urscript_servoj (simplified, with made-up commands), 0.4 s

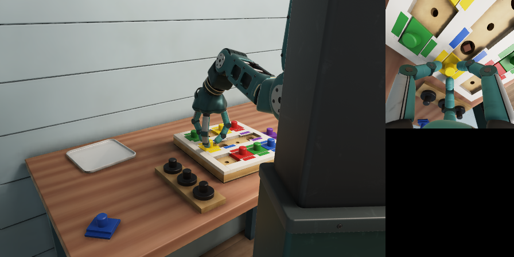R joints -18 -3 105 16 -65 154, 398 135 58, 0 0 -100, -75 -67 0, 34, tips 0 -26 151, 21 12 151, -22 13 151. Torso joints 799. Base. Camera -386 212 411, 93 -3 -37, -4 -100 0
servoj([-0.3195, -0.0555, 1.8267, 0.2865, -1.1305, 2.6954])
rq_move(197)
set_thumb([0.000, -0.026, 0.151])
set_index([0.021, 0.012, 0.151])
set_middle([-0.022, 0.013, 0.151])
set_torso([0.799])
set_base([0.000, 0.000, 0.0000])

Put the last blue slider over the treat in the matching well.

servoj([-0.3841, -0.0766, 1.9695, 0.3403, -1.2764, 2.6260])
rq_move(178)
set_thumb([0.000, -0.031, 0.152])
set_index([0.026, 0.015, 0.152])
set_middle([-0.027, 0.015, 0.152])
set_base([0.000, 0.000, -0.0004])
